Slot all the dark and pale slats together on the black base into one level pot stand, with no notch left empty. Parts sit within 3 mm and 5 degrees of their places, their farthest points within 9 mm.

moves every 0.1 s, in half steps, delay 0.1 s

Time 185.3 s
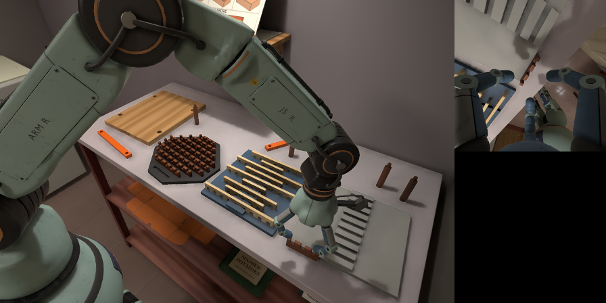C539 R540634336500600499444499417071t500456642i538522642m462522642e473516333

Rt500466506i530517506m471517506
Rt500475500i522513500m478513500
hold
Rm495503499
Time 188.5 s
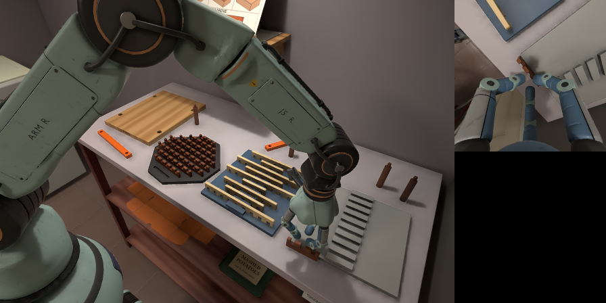C539 R541634337501600501599500487012t500483645i511506645m489506644e473516333

R500500502500450500500t500502500i497498499m503498499
R500500502500452500500t500500501i504502502m496502502
R500500500500452500500i505503502m495503502
R500500500500452500500
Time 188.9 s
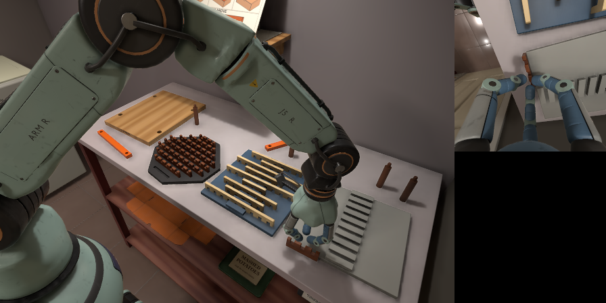C539 R541634337500600501596499529015t500483646i513507646m487507646e473516333

R500500500500452500500
R500500502500452500500
R500500502500452500500
R500500500500452500500
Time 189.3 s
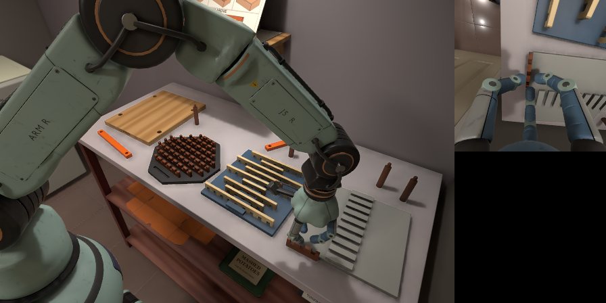C539 R541634337500600501579499561018t500483647i515508647m485509646e473516333

R502500500500456500500
R502500500500464500500
R500500500500474500500
R500500500500484500500
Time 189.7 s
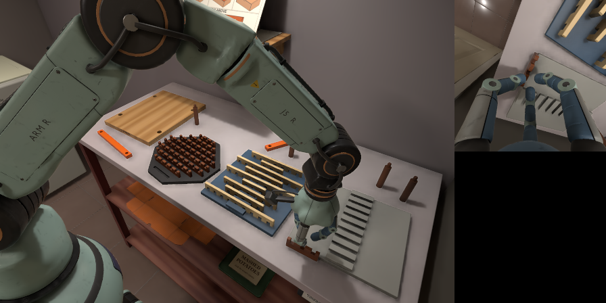C539 R541634337500600501560499580018t500483647i515508647m485509646e473517333

R500506500
R500514500
R500520500
R500518500
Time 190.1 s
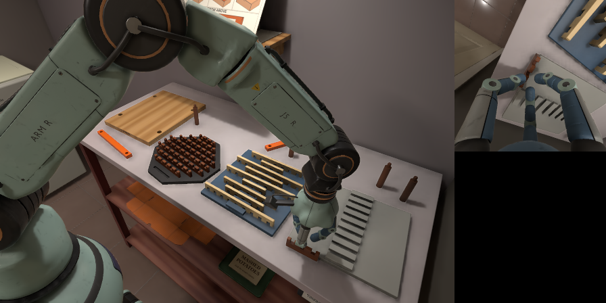C539 R541636337500600501557499582018t500483647i515508647m485509646e474517333

R500510500
hold
hold
R500506502500498500500
R501512504498496500500
